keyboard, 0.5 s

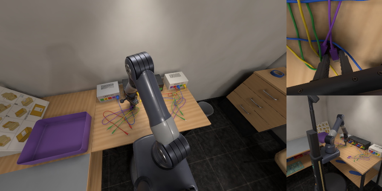R -94 753 457, 0 100 0, -74 0 67, 25. Base. Head -12 53. Camera 770, 0 80 61, 100 0 0

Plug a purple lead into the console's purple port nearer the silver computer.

> a3 r2 w2 x3
